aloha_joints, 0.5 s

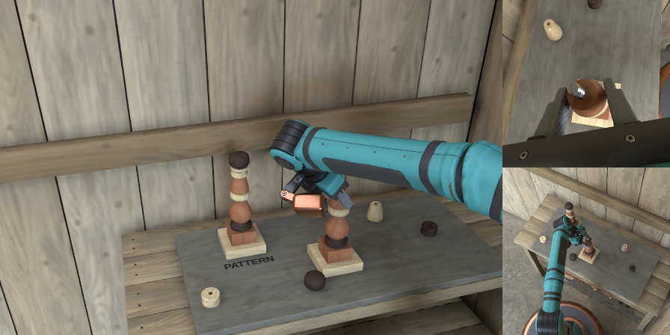R joints -48 -9 112 -38 85 -76, 484 261 981, 40 -48 -79, -77 -64 0, 43. Camera -521 342 1602, 87 11 -48, 11 -99 -2
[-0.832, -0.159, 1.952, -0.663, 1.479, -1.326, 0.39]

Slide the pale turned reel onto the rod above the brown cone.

[-0.866, -0.153, 1.953, -0.655, 1.489, -1.292, 0.63]
